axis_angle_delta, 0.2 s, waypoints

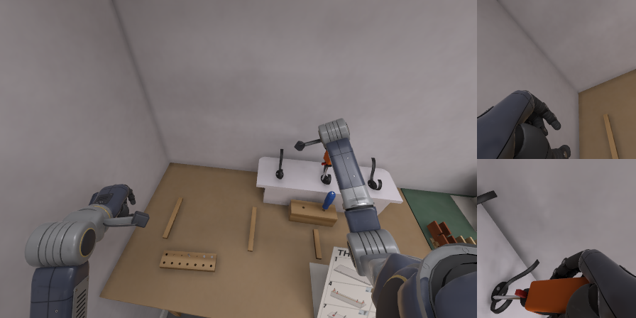R 584 -475 1177, -11 -46 -88, 96 -28 3, 34, tips -1 22 122, 23 68 125, 5 73 126, -13 62 120, -26 67 109. L 460 212 1216, 26 0 -97, -97 0 -26, 13, tips 15 -27 124, 15 -67 126, 6 -43 74, -10 -41 66, -22 -39 60. Base. Camera 114 -17 1707, 69 -14 -71, -20 -98 0

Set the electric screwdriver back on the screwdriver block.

right position: -2.8 3.8 0.1; rotation: 0.02 -0.01 1.00 17.0; gripper: 1.9; thumb: 0.7 3.6 -1.2; index: -0.2 -1.8 -0.6; middle: 0.0 -1.5 -0.5; ring: 0.0 0.0 0.0; little: 0.0 -0.2 0.0
left position: 0.1 0.1 -0.1; rotation: 0.02 -0.40 0.92 0.6; gripper: 1.4; thumb: 0.0 0.0 0.0; index: 0.0 0.0 0.0; middle: 0.0 0.0 0.0; ring: 0.0 0.0 0.0; little: 0.0 0.0 0.0
base: 0.0 0.0 0.0
